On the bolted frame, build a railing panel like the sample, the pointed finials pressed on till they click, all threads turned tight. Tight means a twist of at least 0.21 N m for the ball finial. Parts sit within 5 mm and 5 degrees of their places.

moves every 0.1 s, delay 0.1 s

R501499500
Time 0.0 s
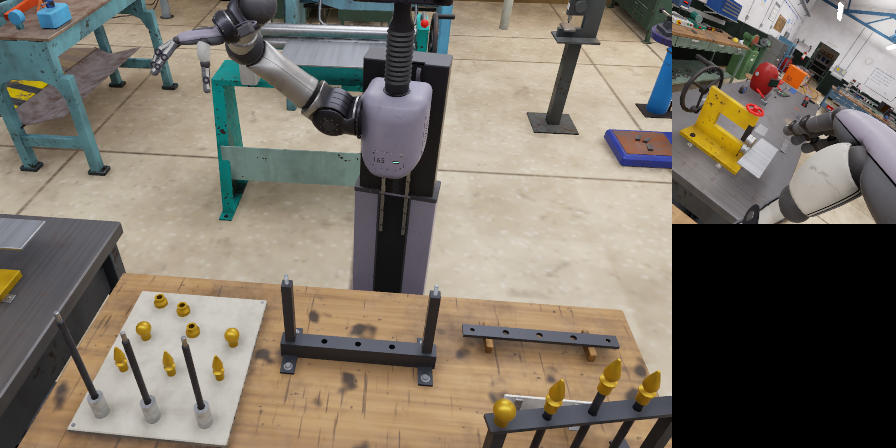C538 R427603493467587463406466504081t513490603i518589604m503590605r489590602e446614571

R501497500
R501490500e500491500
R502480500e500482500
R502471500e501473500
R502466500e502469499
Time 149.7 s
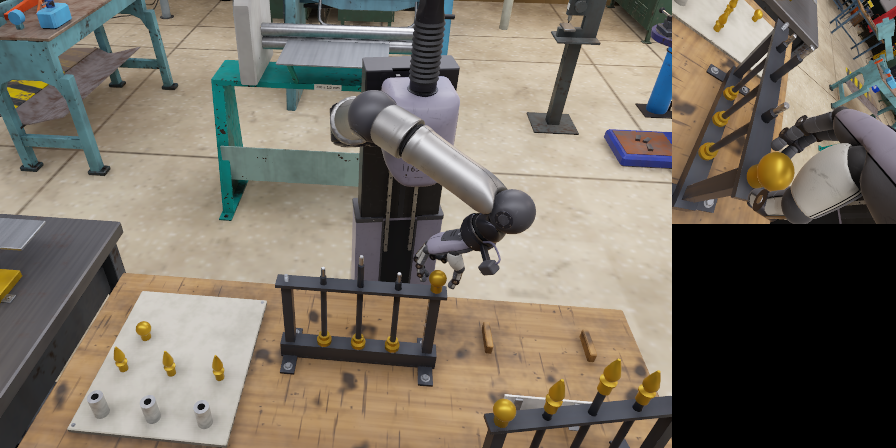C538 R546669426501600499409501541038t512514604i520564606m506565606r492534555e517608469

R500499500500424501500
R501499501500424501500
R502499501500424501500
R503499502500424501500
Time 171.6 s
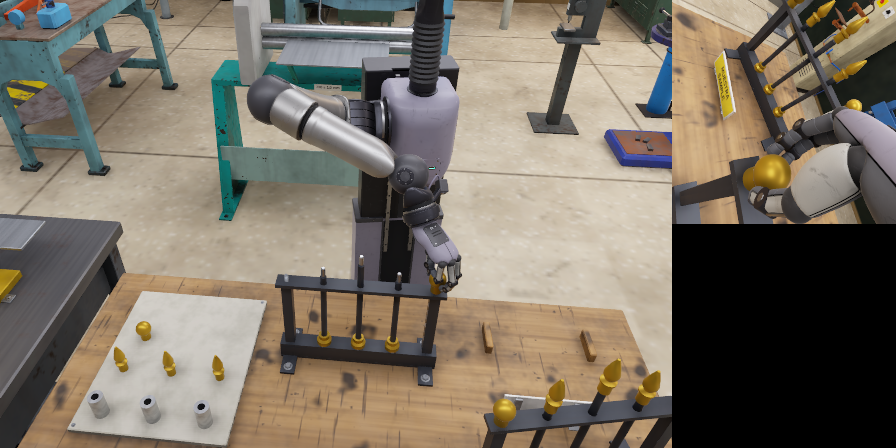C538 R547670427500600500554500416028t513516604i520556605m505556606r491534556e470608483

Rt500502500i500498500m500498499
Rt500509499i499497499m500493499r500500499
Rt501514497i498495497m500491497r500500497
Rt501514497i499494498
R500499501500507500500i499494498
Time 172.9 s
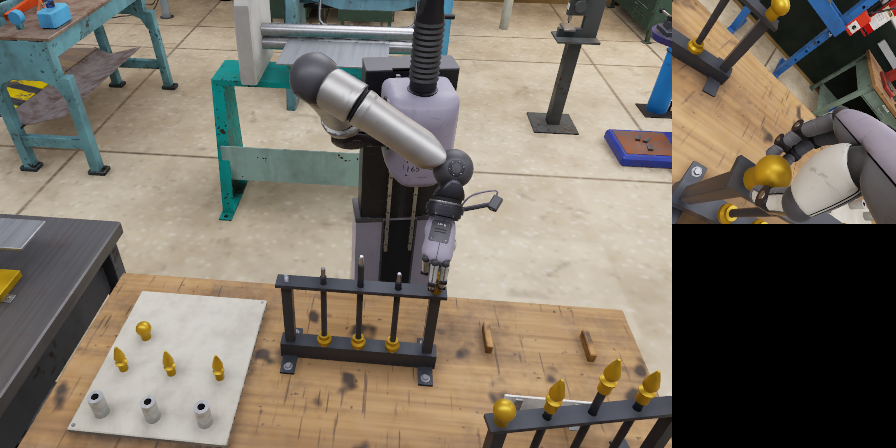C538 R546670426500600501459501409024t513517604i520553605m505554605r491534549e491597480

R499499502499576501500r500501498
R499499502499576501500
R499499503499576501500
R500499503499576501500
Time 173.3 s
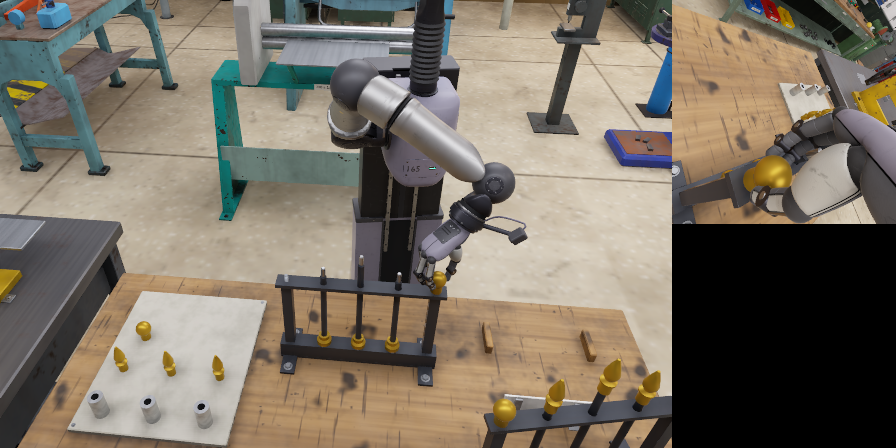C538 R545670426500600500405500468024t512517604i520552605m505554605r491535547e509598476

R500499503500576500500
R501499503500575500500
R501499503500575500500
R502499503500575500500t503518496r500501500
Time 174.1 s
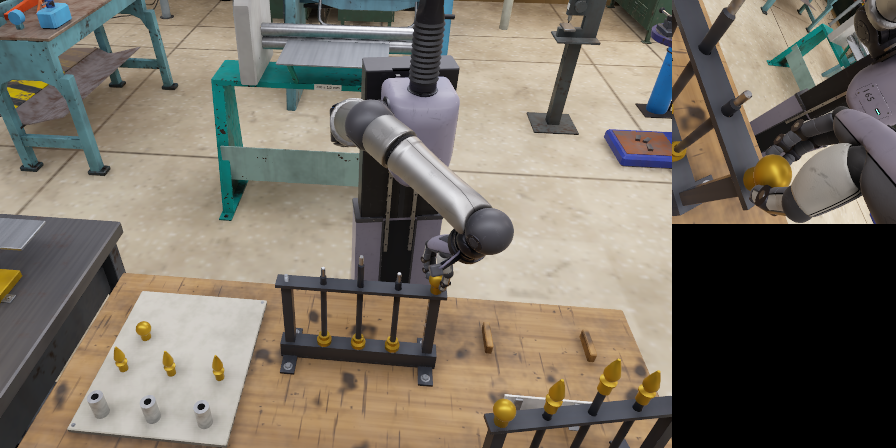C538 R546670428500600499474501597024t513517604i520553605m505554605r491536547e515613466

R502500501501576500500e429521498
R502499500501577500500e426519505
R502499500500577500500
R502499500500577500500
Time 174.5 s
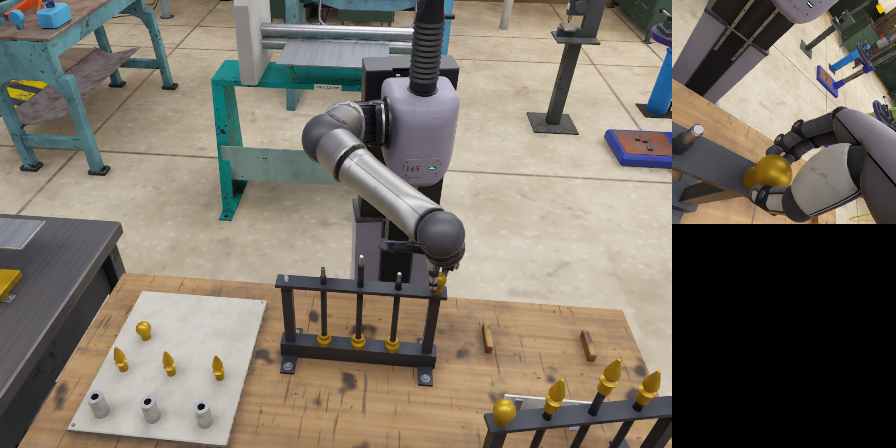C538 R546670428500600500552500585024t513517604i520553605m505554605r491536547e496619464

R502499500500577500500
R502499499500576499500
R502499499499576499500
R501499499499571499500
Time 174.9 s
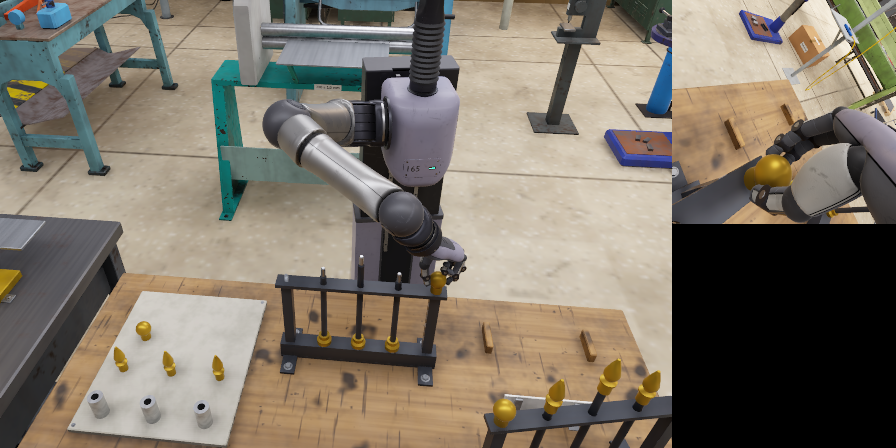C538 R547670428498600501598501520024t513518604i520553605m505554605r491536547e478616473

R501499500499562499500
R501499500499547499500
R500499500499528499500
hold
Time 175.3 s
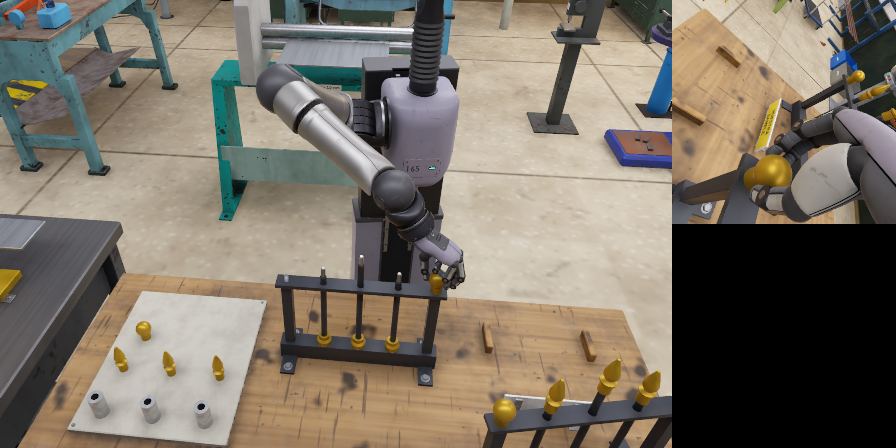C538 R547670427500600501590501457024t513517604i520553605m505554605r491536547e475603483

R500499501499505500500
hold
hold
hold
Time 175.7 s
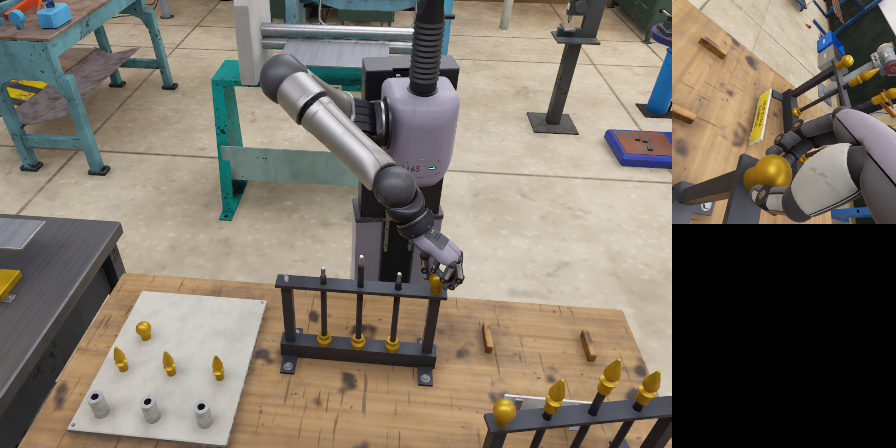C538 R547670427500600500587500451024t513518604i520553605m505554605r491536547e477600486

hold
Rt501509499i499496499m500495499
Rt500499500i500499500m500499500
Rt500498500i500502500m500501500
Rt500497500i500503500m500503500
Rt500497500i500504500m500504500
Rt500495500i500509500m500509499r500499502
Rt500499500m500507499r500498505
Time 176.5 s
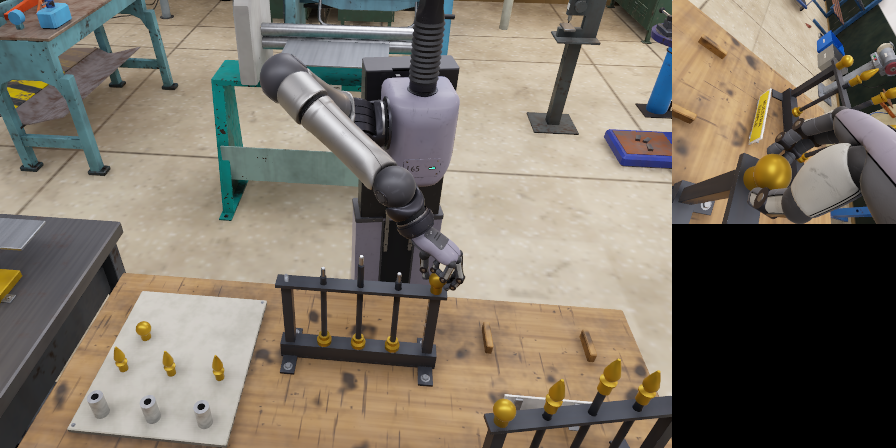C538 R547670427500600500587500451029t512515605i520556605m505557606r491536547e477599486

Rt500501500r500498506
Rr500499505
Rr500500504
R501499501500493500500i499500500
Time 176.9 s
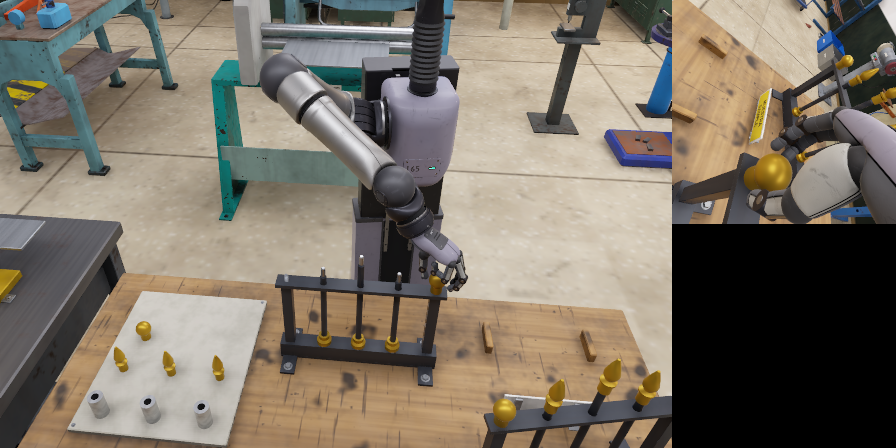C538 R547670427500600500587500451038t512514605i521564605m505564605r491534553e477599486

R501499501500480500500r500500502
R501499501500462500500
R500500501501446500500
R500500501500434500500e504553462
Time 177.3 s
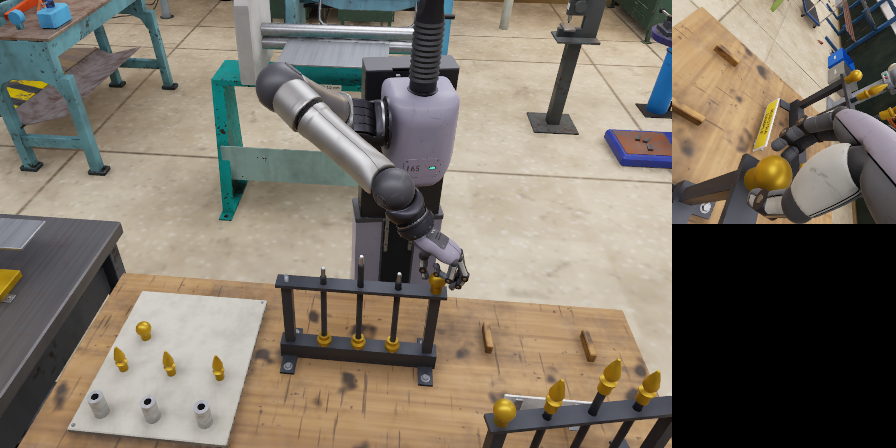C538 R547670428499600500594500466038t512514605i520564605m505565605r491534555e474605483

R499500502500428499500
R500499502500425499500
R499499502501424499500
R500499503501423499500
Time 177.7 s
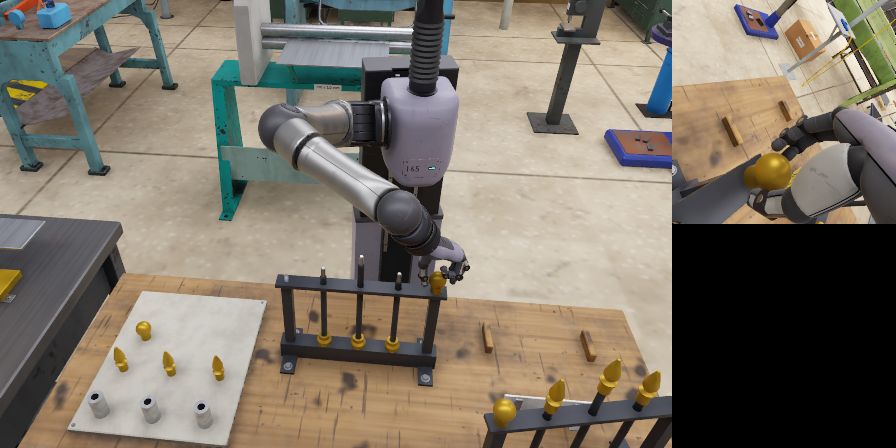C538 R546670427499600499593501536038t512514605i520564605m505565605r491534555e478619471

R499499502501423500500
R499499502501423500500
R499499502501424500500e558501489
R500498502501424501500e558484499
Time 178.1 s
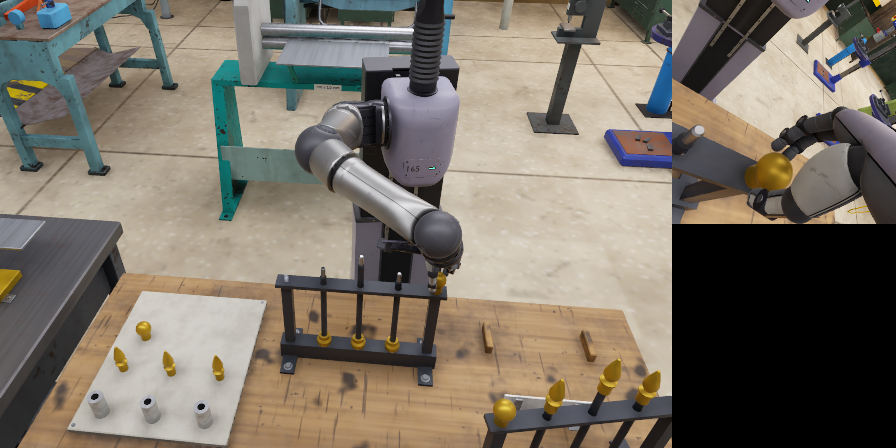C538 R546670428500600499537501593038t512514605i520564605m505565605r491534555e495624463

R500498501500424501500e552471508
R500497500500424501500e541468513
R499497500500424501500e531464517
R499498499500424501500e523460522
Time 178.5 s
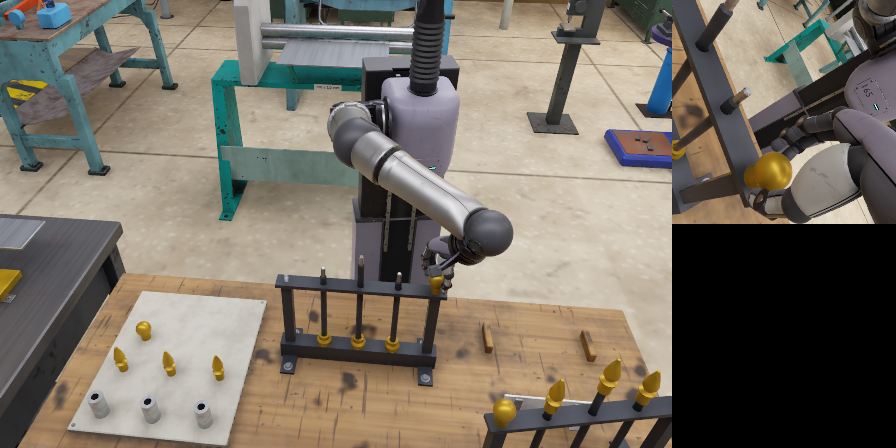C538 R546670428501600500467501594038t512514605i520564605m505565605r491534555e511618463

R499498499500424501500
R499499499501424501500
R500498500501424501500e482469520
R501499500501424500500
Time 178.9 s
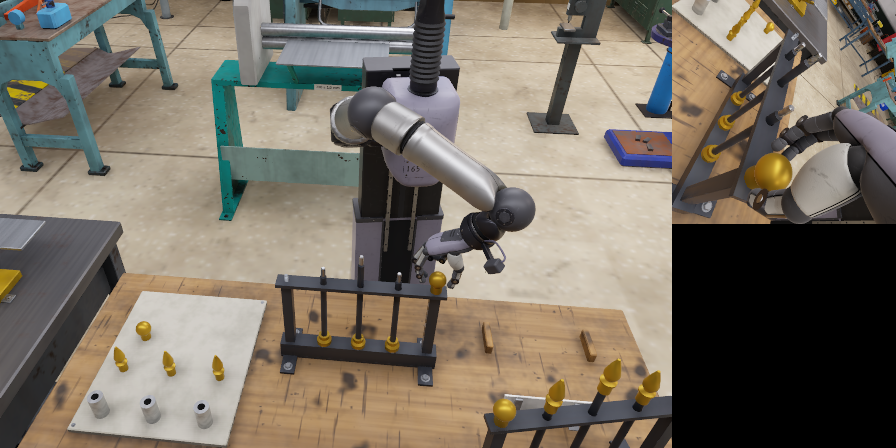C538 R546670427500600499409501541038t512514605i520564605m505565605r491534555e516607469

R502499500500424500500
R502499501500424500500
R503498501500424500500
R503498502500424500500
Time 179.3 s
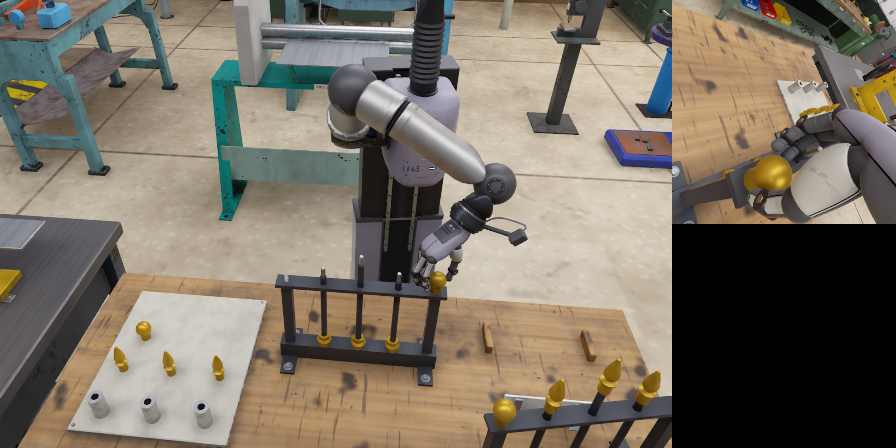C538 R546670426500600500412500452038t512514605i520564605m505565605r491534555e506599475

R503499502500424500500
R503499502500424500500
R503499502499424500500
R502499502499428500500
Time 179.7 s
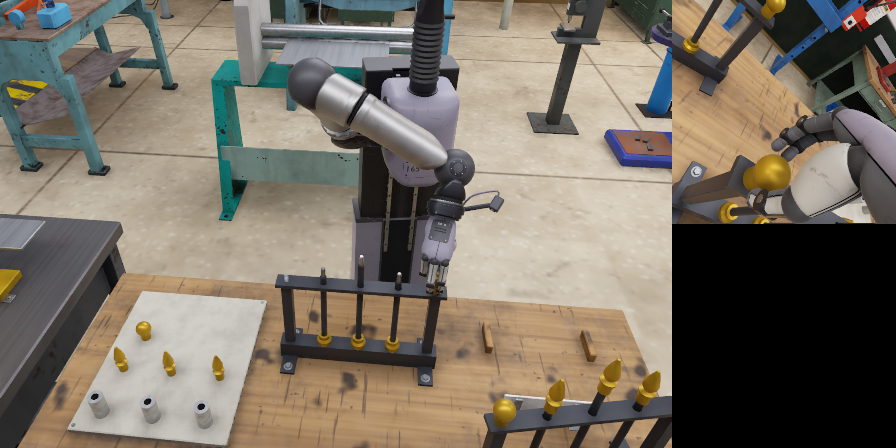C538 R546670427500600501475501403038t512514605i520564605m505565605r491534555e487600479

R501499502499437500500
R501499501498453500500
R501498500498472499500
hold
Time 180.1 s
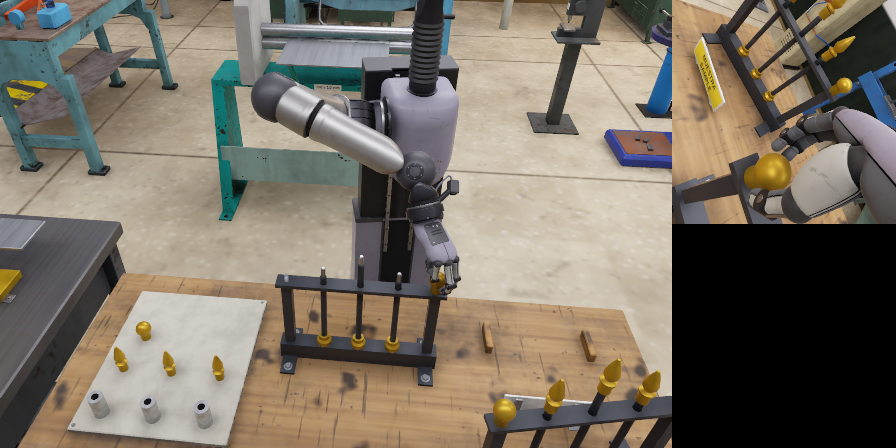C538 R546670427500600501544501410038t512514605i520564605m505565605r491534555e472608482

R502499501500495500500
hold
hold
hold
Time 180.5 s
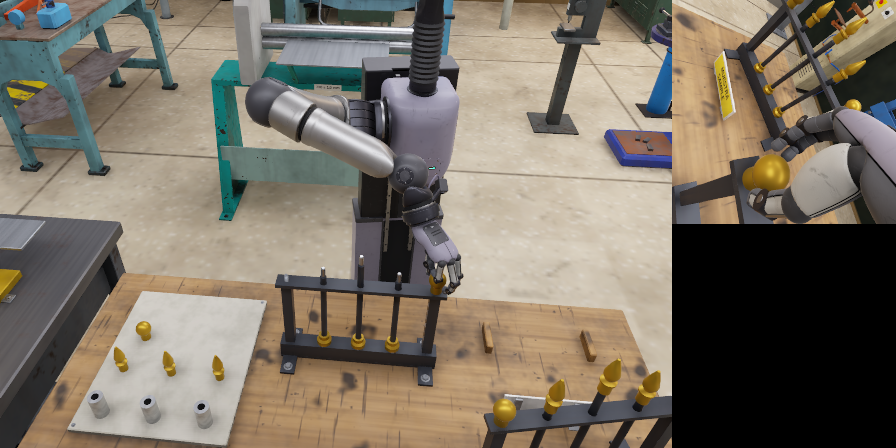C538 R547669427500600500554500416038t512514605i520564605m505565605r491534555e470610483

hold
Rt500505500i500495500m500495500
hold
Rt500505500i500495500
Rt500500499i500495500m500495500
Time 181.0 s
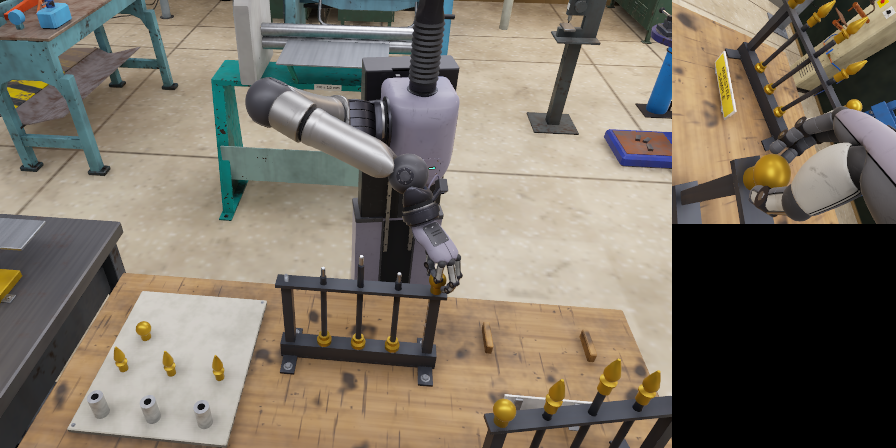C538 R547670427500600500554500416032t513517605i520561605m505561605r491534555e470610483

Rt500499500i500495500m500495500
Ri500495500
Ri500494500m500501500
Rt500505499i500498499m500499499
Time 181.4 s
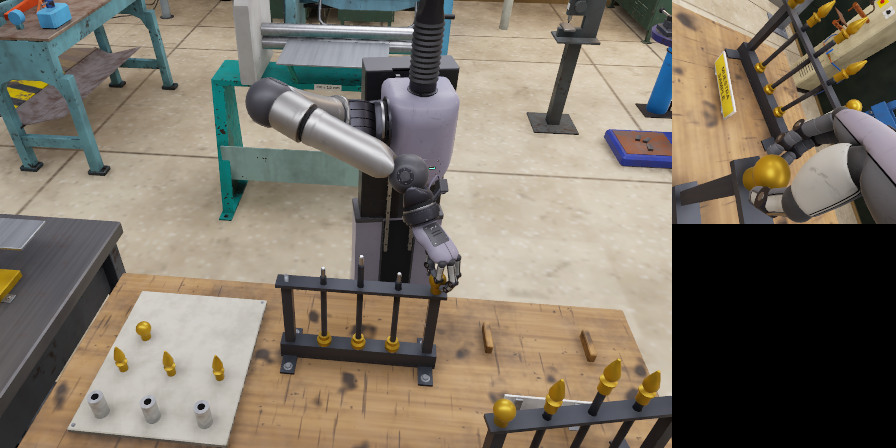C538 R547670427500600500554500416028t512516605i520556606m505557605r491534555e470610483

Rt501510499i500498499m500497499r500500498
Rt501507499
R501499501500506500500t500505499m500498499r500500497
R501499500500518500500i499497499m500497499
R501500500500534500500r500500498
R500500500500549501500t501505499r500500498
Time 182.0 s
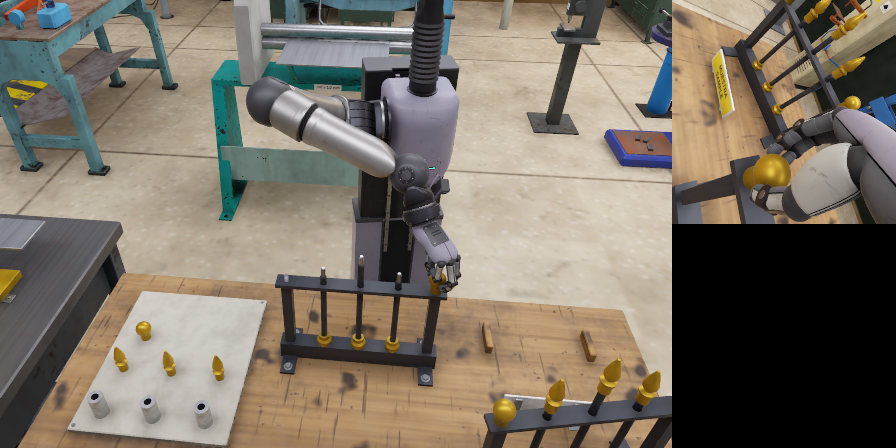C538 R547670427500600500552500414026t513518604i520555605m505558605r491534553e470609483

R500500500499559501500r500500498
R500499500499565501500t502506499r500500498
R499499500499568500500i500496499m500496499r500501498
R499499500499569500500t502507499r500501498
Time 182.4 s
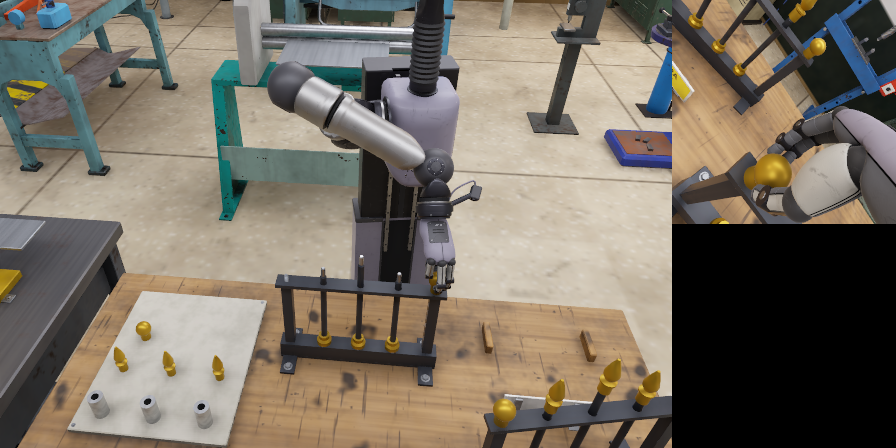C538 R546670427500600501495501400026t512518604i520555605m505557605r491534550e483600481

R499499500499568500500r500501498
R500499501499568501500t501508499i499496499r500501498
R500499501499568501500
R500499501499568501500
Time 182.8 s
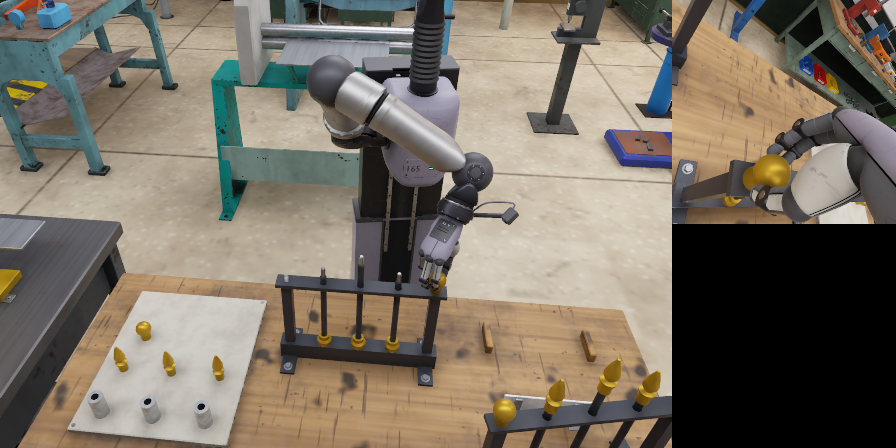C538 R546670427500600501436501423025t512518604i520555605m505557605r491535548e500597477

R500499502499568501500
R500499502500568500500
R500500502500567500500
R500500502500567500500
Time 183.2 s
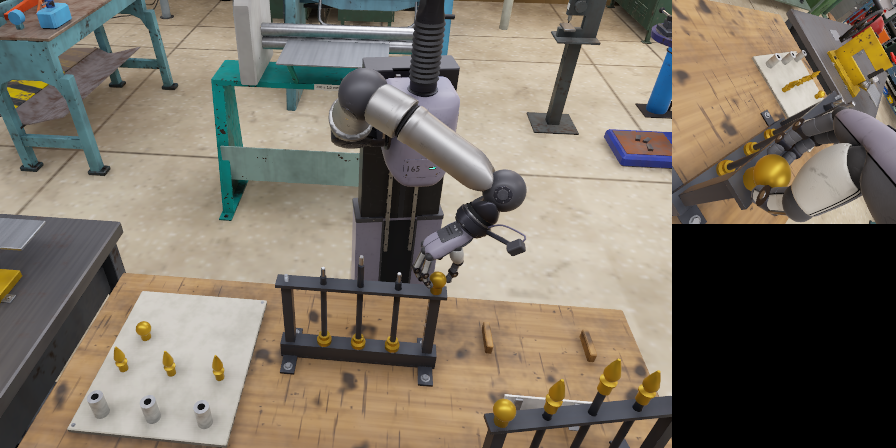C538 R546670427500600500400500495025t512518604i520555605m505557605r491536547e513602472

R500500502500563501500
R501499503500556501500t504508499
R501499503500542501500
hold
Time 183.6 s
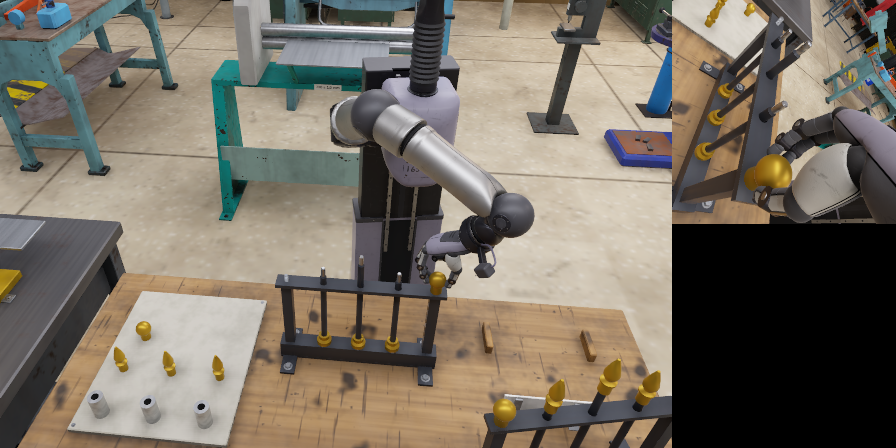C538 R545670427500600500420500560025t510518604i520555605m505557605r491536547e518610468

R501499502500512500500
hold
hold
hold
